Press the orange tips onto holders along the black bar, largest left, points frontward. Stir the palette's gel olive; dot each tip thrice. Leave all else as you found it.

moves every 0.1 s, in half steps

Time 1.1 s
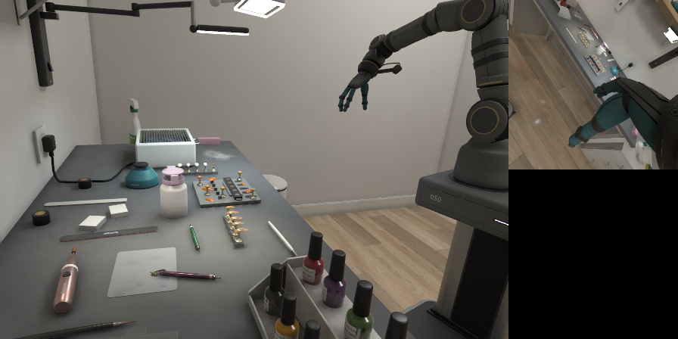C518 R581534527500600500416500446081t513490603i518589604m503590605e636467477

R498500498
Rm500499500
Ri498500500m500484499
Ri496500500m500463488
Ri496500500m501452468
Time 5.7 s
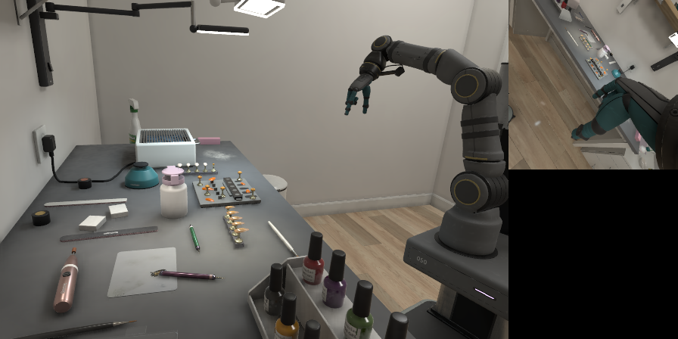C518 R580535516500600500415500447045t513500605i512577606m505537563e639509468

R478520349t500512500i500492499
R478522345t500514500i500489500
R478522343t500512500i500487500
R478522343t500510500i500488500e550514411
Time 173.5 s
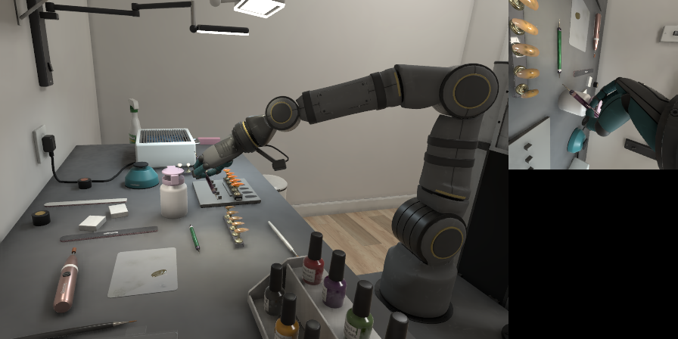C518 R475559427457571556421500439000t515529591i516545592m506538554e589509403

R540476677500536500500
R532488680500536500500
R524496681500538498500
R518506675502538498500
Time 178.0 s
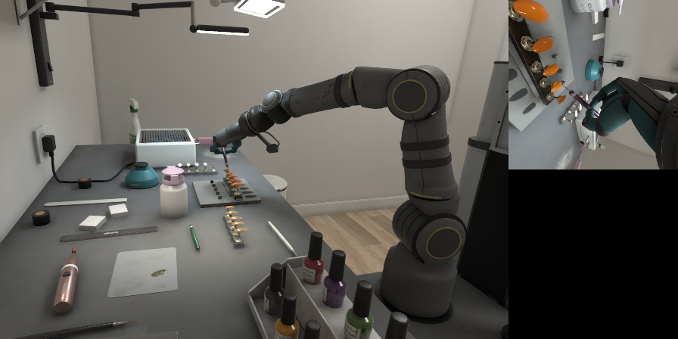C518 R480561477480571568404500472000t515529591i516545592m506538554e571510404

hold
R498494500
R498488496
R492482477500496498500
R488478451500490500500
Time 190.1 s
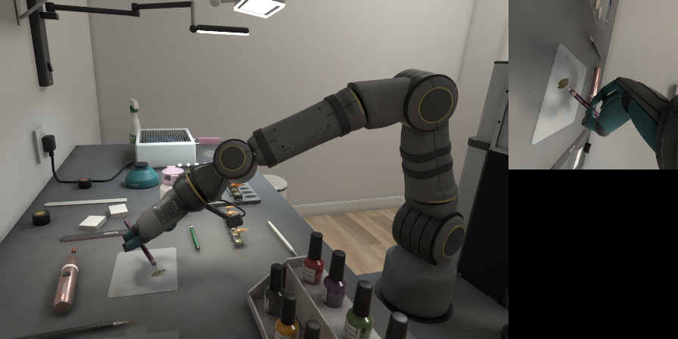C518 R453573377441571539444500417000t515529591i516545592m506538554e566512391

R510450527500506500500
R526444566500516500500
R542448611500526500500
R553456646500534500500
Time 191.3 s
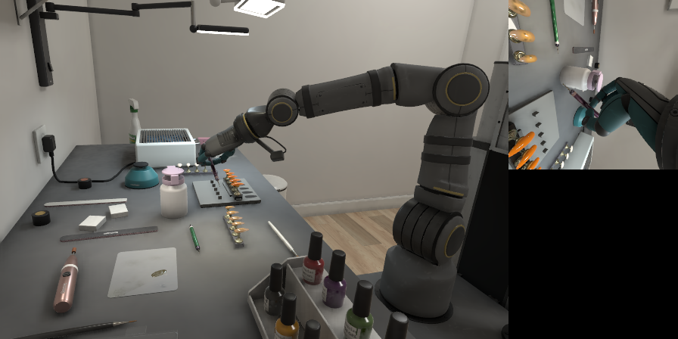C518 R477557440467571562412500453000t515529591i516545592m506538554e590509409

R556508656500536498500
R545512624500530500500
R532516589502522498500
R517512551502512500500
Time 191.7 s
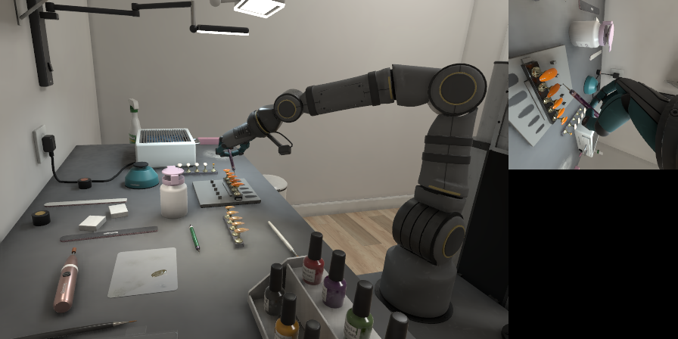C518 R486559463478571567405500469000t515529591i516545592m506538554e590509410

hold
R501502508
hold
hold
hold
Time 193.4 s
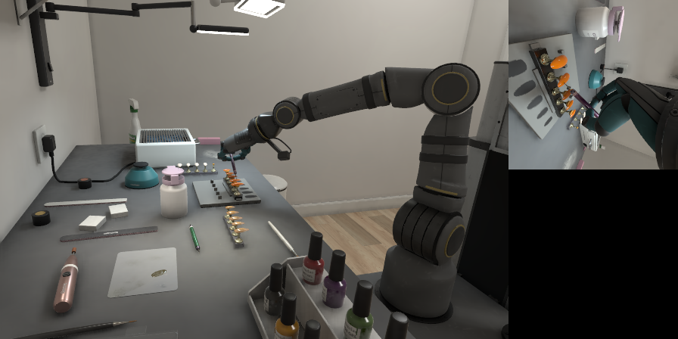C518 R486563466480571568404500472000t515529591i516545592m506538554e588509410

R501488492
R497488488
R491492491
R488502497
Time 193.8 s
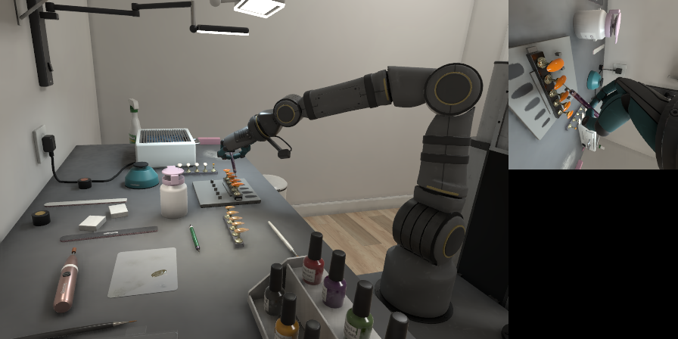C518 R486561465480571568404500472000t515529591i516545592m506538554e588509409

R490510505
R495510509
hold
R500496498
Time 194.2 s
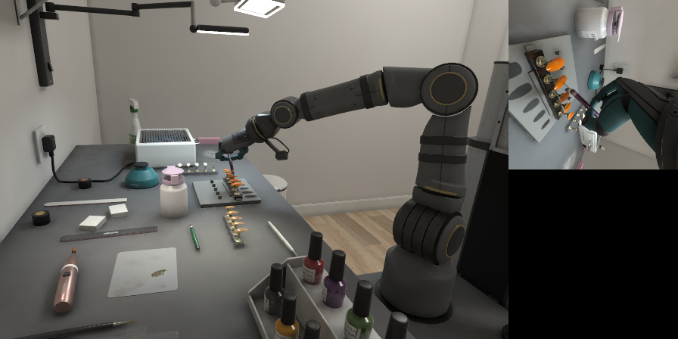C518 R485562466480571568404500472000t515529591i516545592m506538554e587509409

R499490490
R497488488
R491494491
R490504499
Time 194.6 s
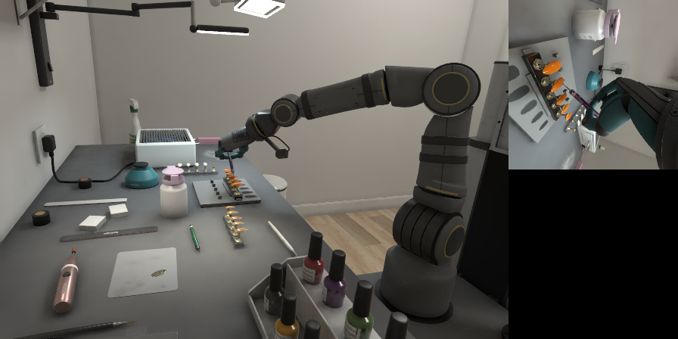C518 R484561464480571568404500472000t515529591i516545592m506538554e587509409

R490512505
hold
hold
R498496496
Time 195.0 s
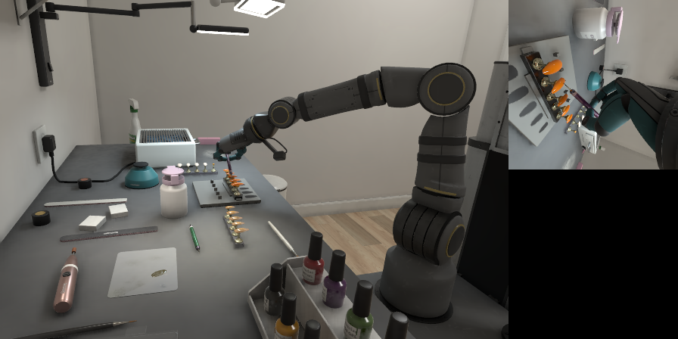C518 R483562465480571568404500472000t515529591i516545592m506538554e585509408

R501490494
R501488492
hold
hold
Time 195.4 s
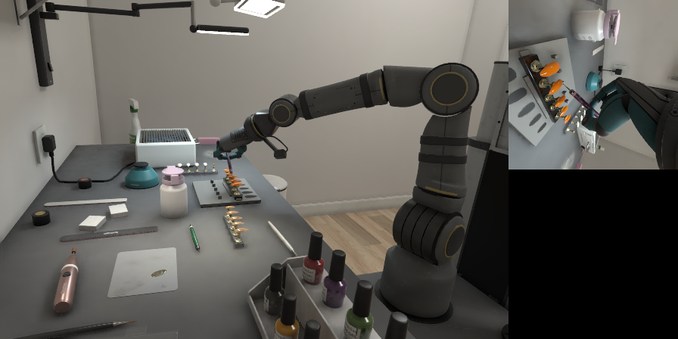C518 R484561464480571568404500472000t515529591i516545592m506538554e586509408

hold
hold
R498496500
R498490496
R492482479500496500500
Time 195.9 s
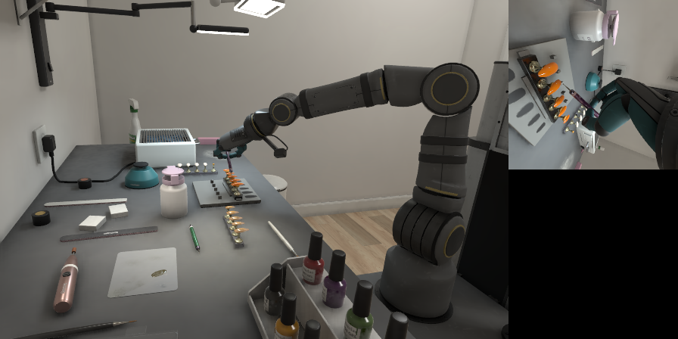C518 R483560463480571568404500472000t515529591i516545592m506538554e586509408

R482474451500490500500
R468472411500480500500
R455472376500470500500
R446480348500464500500
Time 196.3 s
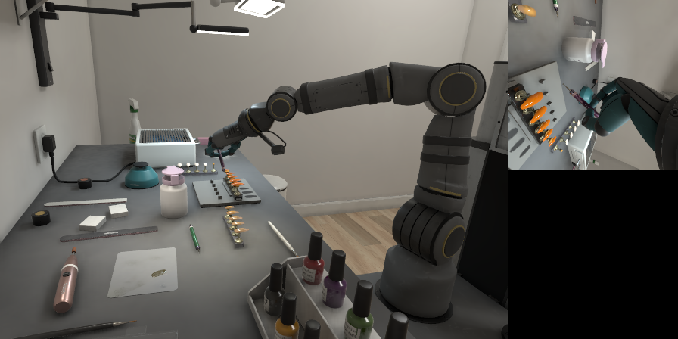C518 R478556449472571565408500461000t515529591i516545592m506538554e588509408

R443490336500462500500
R443500332500460500500
R441510331498460500500
R441516331498460500500
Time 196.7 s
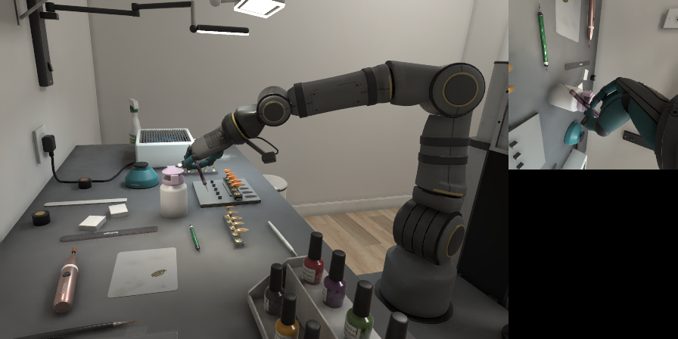C518 R470555425461570559417500444000t515529591i516545592m506538554e586509406

R441524331498460500500
R443530332500460500500
R443538336500460500500
R446542342500462500500
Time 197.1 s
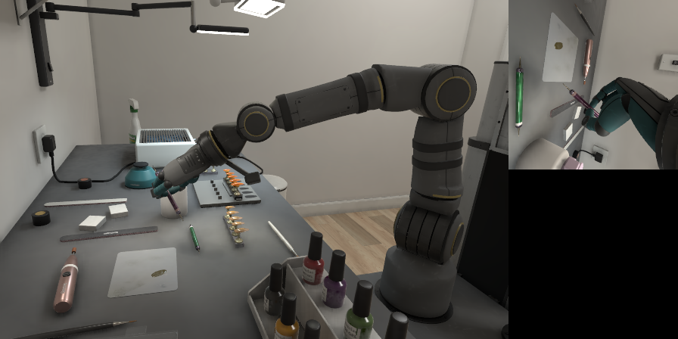C518 R459561394448571547433501426000t515529591i516545592m506538554e577509398

R449548356500466500500
R462556395498474500500
R477564440
R490556477
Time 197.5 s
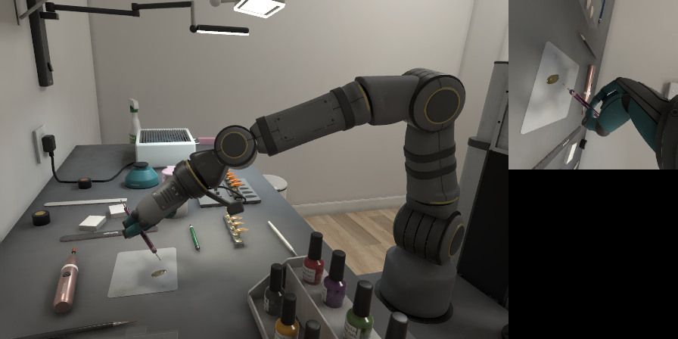C518 R453570377442571540444500417000t515529591i516545592m506538554e568512390

R497540494
R500522500
R500512502
hold
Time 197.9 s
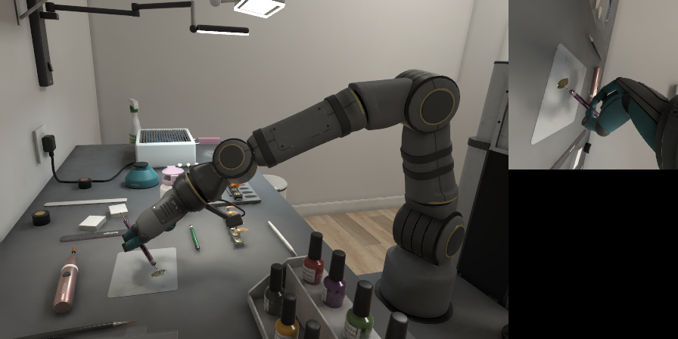C518 R453574377442571539444500417000t515529591i516545592m506538554e566512390

hold
hold
hold
R500494500
R500486502
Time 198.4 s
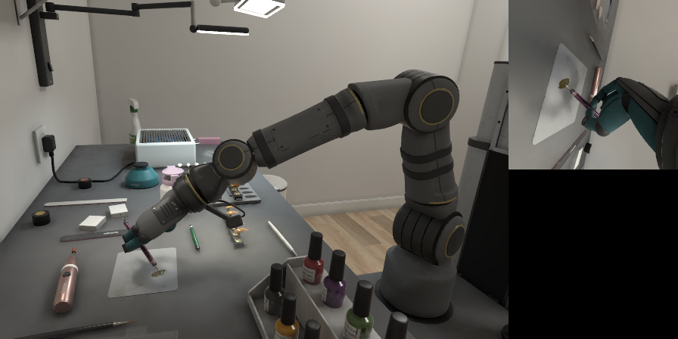C518 R453574377442571539444500417000t515529591i516545592m506538554e566512390

R503466508
R508450521500504500500
R525442560500514500500
R543444601500526500500
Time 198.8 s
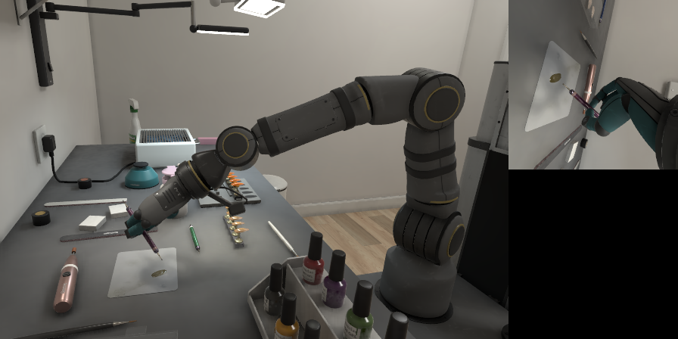C518 R453569378442571540444500417000t515529591i516545592m506538554e569511391

R558452633500534500500
R564458649500538500500
R564464657500540500500
R565470661502540500500
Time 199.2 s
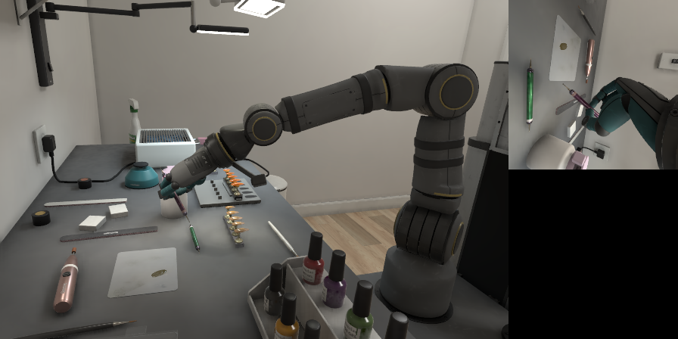C518 R463561399449571549430500428000t515529591i516545592m506538554e581509403

R567478663502542500500
R569488662502542500500
R569496662500542498500
R569500662500540498500
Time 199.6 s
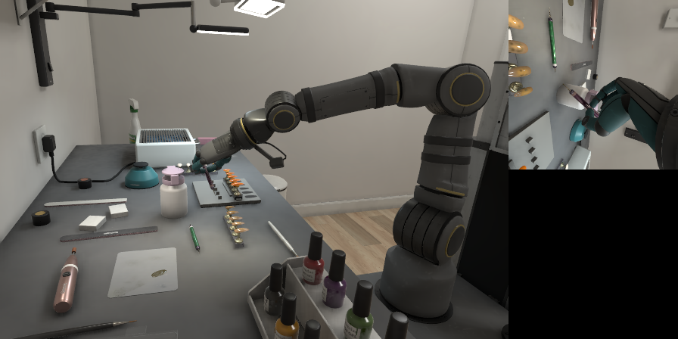C518 R475558429463571560414499448000t515529591i516545592m506538554e591509409

R566502657500540498500e531504513
R561504645502536500500
R548508614502530500500
R533512581502522500500
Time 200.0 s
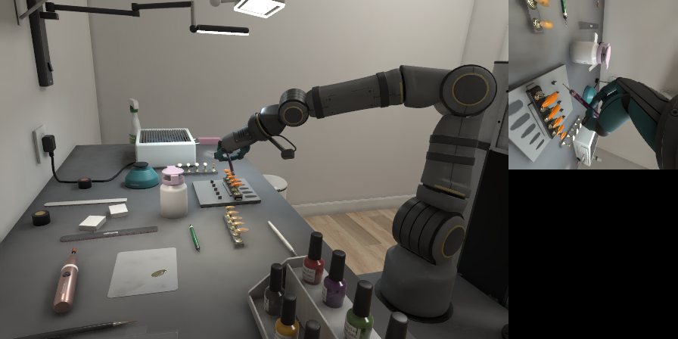C518 R486558453476571566406500467000t515529591i516545592m506538554e595510411

R518510545
hold
hold
R500500502
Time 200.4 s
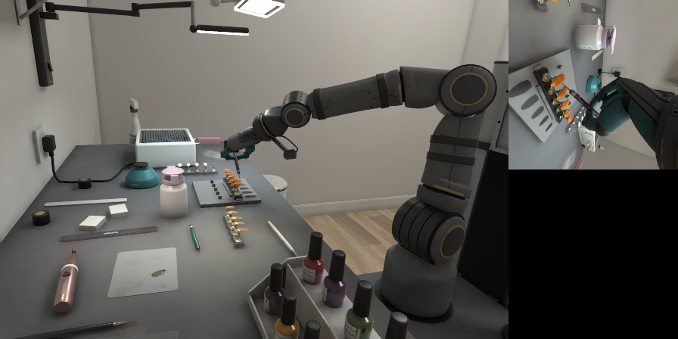C518 R489560459480571568404500472000t515529591i516545592m506538554e595510411

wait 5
R498502498
R498506498
R498508496
R498510498
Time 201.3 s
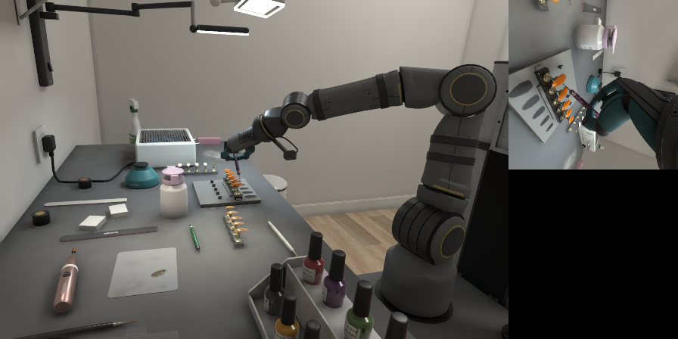C518 R489560459480571568404500472000t515529591i516545592m506538554e595510410

R496512502
R495514509
hold
hold
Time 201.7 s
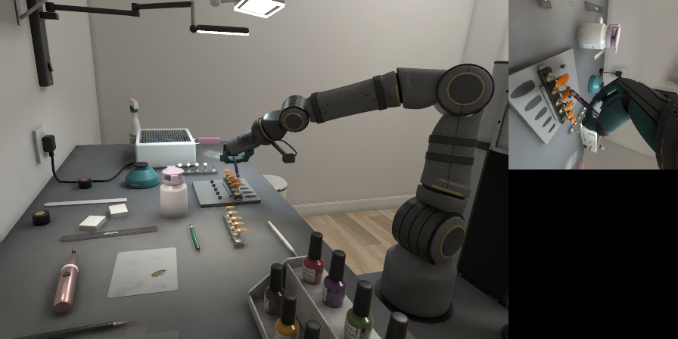C518 R488562459480571568404500472000t515529591i516545592m506538554e593510410

R500496496
R501490492
R495488490
R489494493
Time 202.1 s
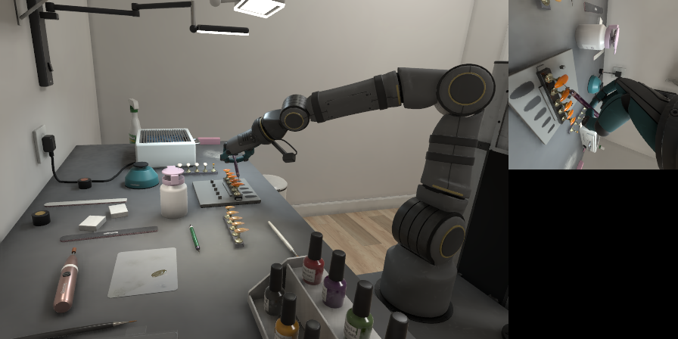C518 R488561458480571568404500472000t515529591i516545592m506538554e594510410

R486502499
R489510507
hold
hold
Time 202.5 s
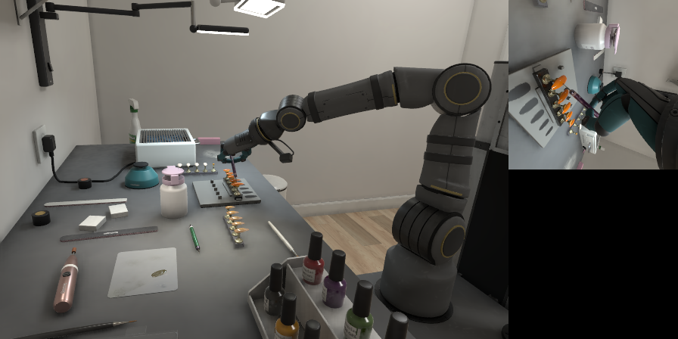C518 R486562459480571568404500472000t515529591i516545592m506538554e592509410

R500496496
R501490492
R495490490
R489494493
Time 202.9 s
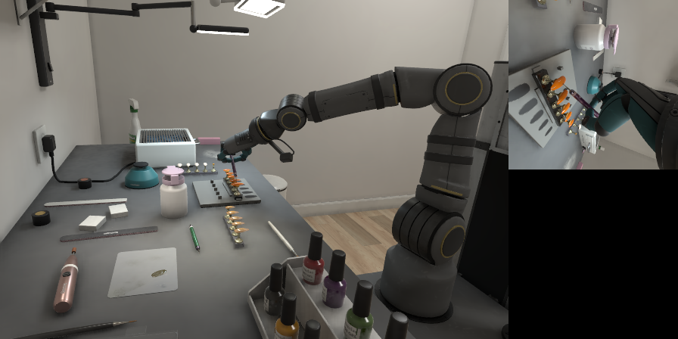C518 R487561458480571568404500472000t515529591i516545592m506538554e592509410

R486504499
R488510505
R495510509
hold
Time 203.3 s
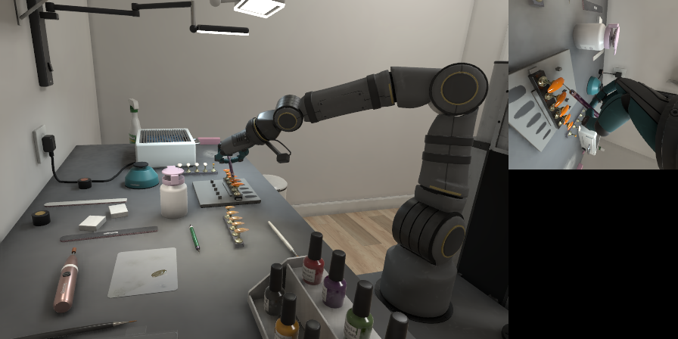C518 R485562458480571568404500472000t515529591i516545592m506538554e590509409

R500496498
R501490492
R501490490
hold
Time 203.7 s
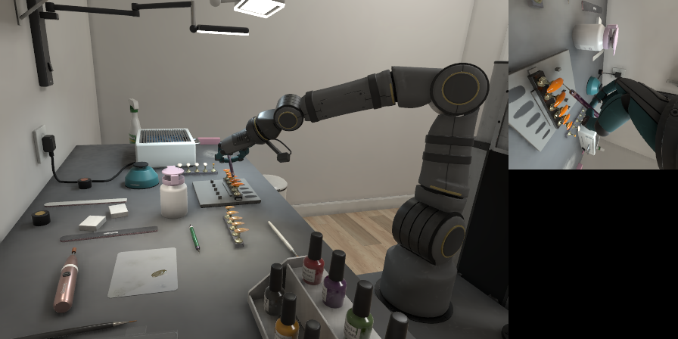C518 R485561458480571568404500472000t515529591i516545592m506538554e591509409

R500498498
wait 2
R498494500
R498490498
R497482484496494496500
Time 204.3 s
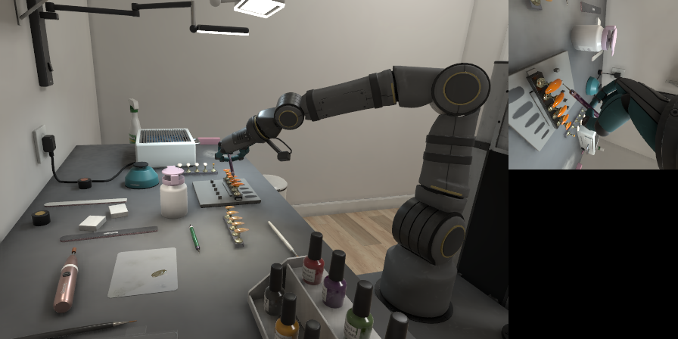C518 R485560457480571568404500472000t515529591i516545592m506538554e591509409

R495478464491486495500
R492484428483472487500
R488494395476458484500
R484504369470448479500
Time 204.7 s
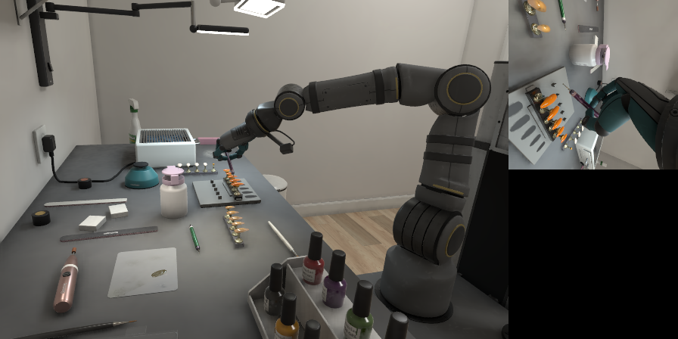C518 R484558448476576560408502461000t515529591i516545592m506538554e594510414

R483508355466442477500e488520567
R482510349466440475500
R482514347465438473500
R480518347467438473500
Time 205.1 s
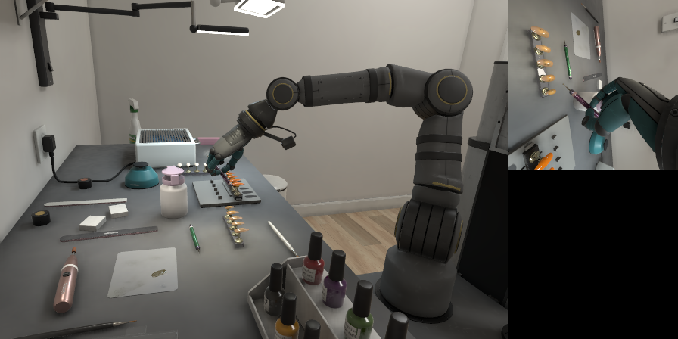C518 R481559424471589536426504433000t515529591i516545592m506538554e590513424

R478524349469438471500
R478532349473440468500
R479540351477440466500
R479546351481442466500
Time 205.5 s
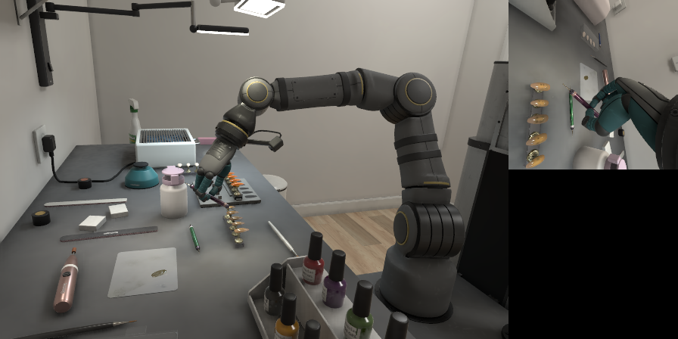C518 R478564399479597513454502411000t515529591i516545592m506538554e575516429

R479550353483442465500
R479554359487446465500
R481560373489450469500
R488564409494466478500
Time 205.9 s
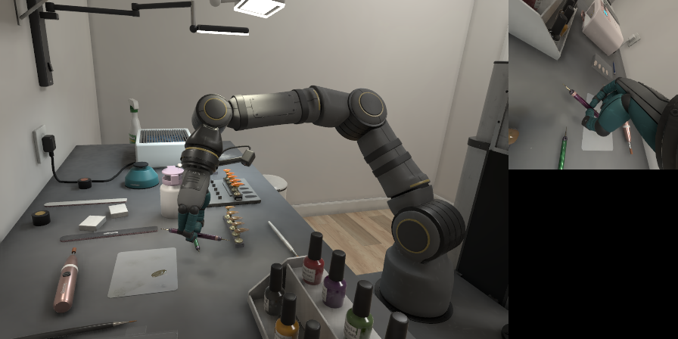C518 R476573376497600501483501401000t515529591i516545592m506538554e552526428

R493564446497480488500
R498552478
R499538494
R500524498
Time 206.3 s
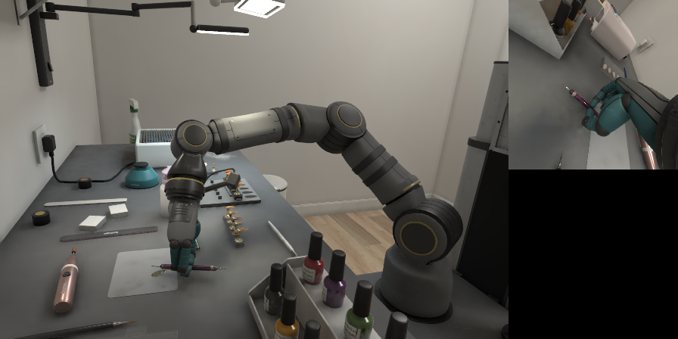C518 R475582369502600500492500400000t515529591i516545592m506538554e544532427

R500516500
R500510500
hold
R500502500
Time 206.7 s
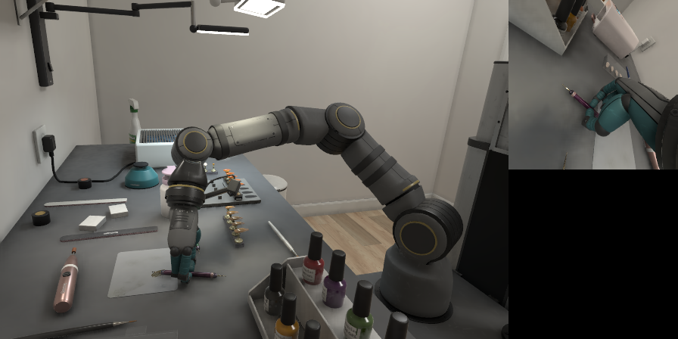C518 R475584369502600500492500400000t515529591i516545592m506538554e544532428

hold
hold
Rt500502500i500498499
Rt500500501i500499500
Rt500499500i500501500
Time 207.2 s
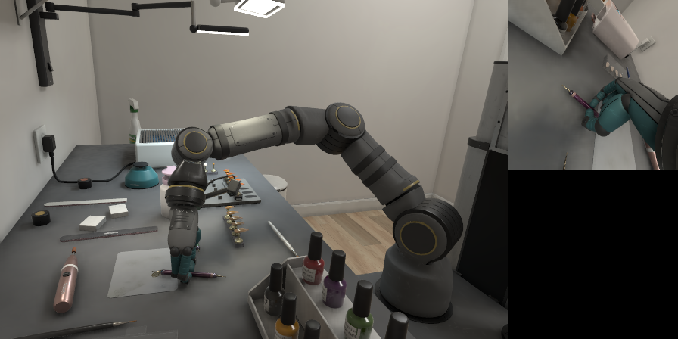C518 R475584369502600500492500400001t515528591i516545592m506538554e544532428

Rt500498499i500502500
Rt500498499i500503500
Rt500497500i500503500
Rt500494501i499509500m500499503
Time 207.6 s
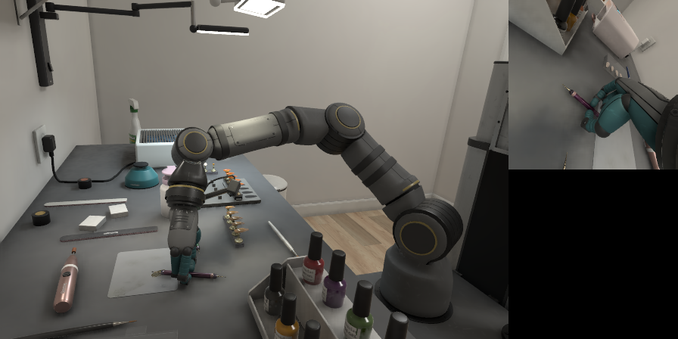C518 R475585369502600500492500400005t515526591i516548592m506538554e544532428

Rt500496500m500500505
Rt500499500m500499506
Ri499502500
Rm499500503
hold
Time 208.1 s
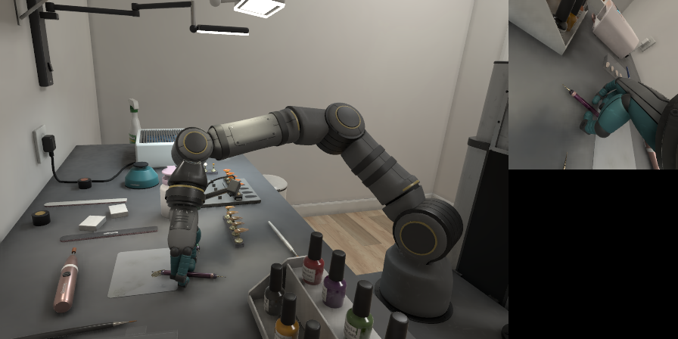C518 R475585369502600500492500400010t515523591i515555592m506537560e544532428

Rm500500502
hold
Rm500500501
hold
Rt499497500i499503500
R500496500t499492500i499508500
R500492502t497487501i498513500
R500484500t499488502i499514502
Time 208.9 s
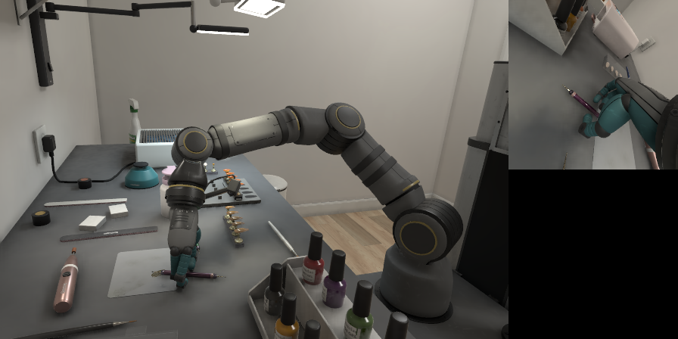C518 R475584369502600500492500400020t514517591i514562592m505537563e544532428

R500474502t499489502i499510502
R504456502
R510438503
R525418506500506500500t500499500
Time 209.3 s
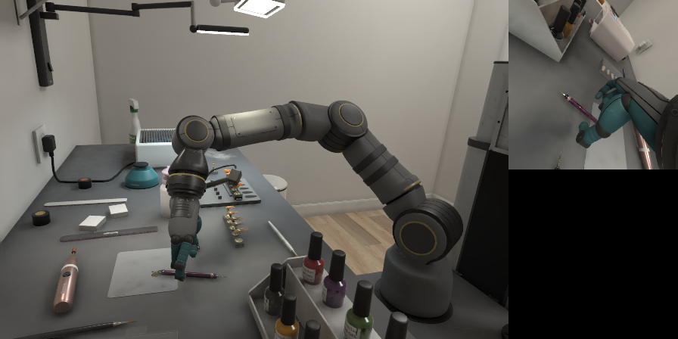C518 R476578369502600500492500400035t513507593i513572594m505537563e545531427

R541408510500512500500
R564412518500526500500
R585426525500536502500
R599444527500546502500
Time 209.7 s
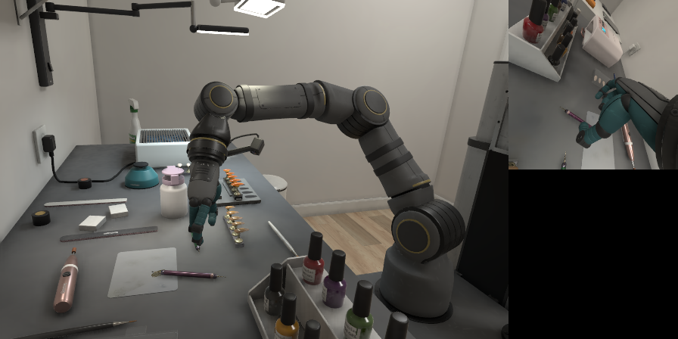C518 R484564372501600499481500402035t513507593i513572594m505537563e558522428

R601460525502548500500e656448494
R588474520502542498500
R568482516502534498500
R541488510
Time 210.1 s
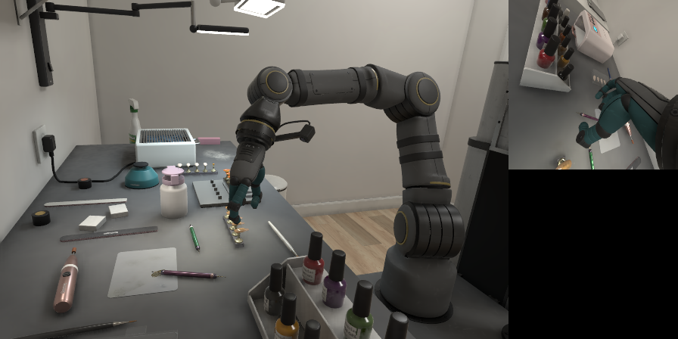C518 R499558375500600500457500410035t513507593i513572594m505537563e580515428

R521492506500510500500
hold
hold
hold
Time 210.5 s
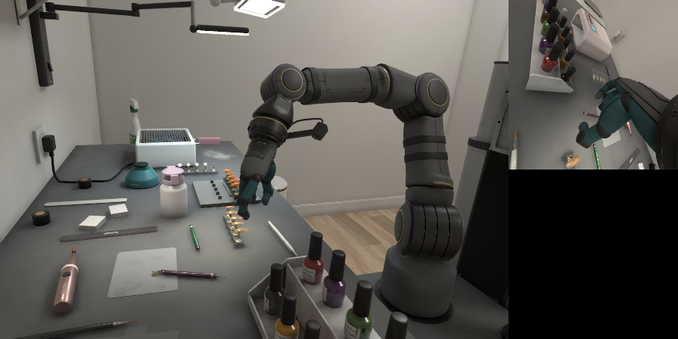C518 R502557376500600500453500412035t513507593i513572594m505537563e584515428

hold
hold
hold
hold
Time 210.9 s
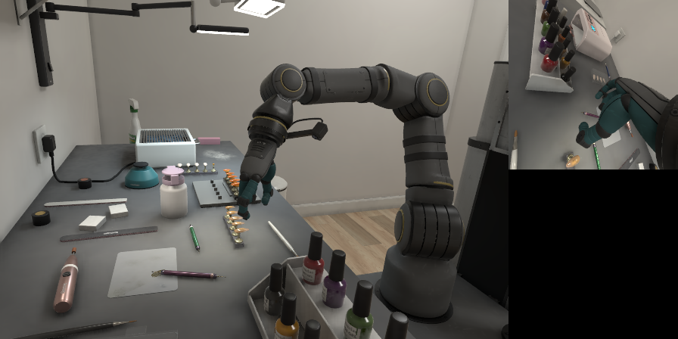C518 R502557376500600500453500411035t513507593i513572594m505537563e584515428

hold
hold
hold
hold
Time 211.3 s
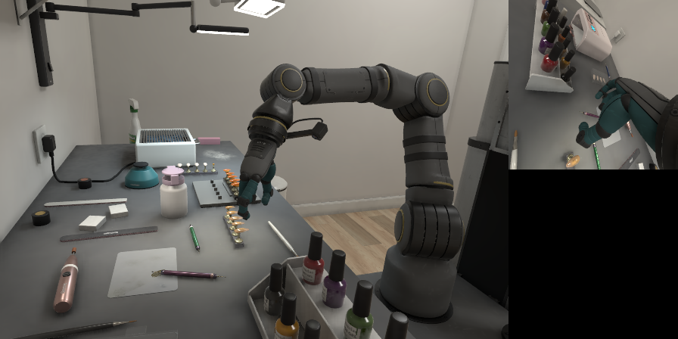C518 R502557376500600500453500411035t513507593i513572594m505537563e584515428

done
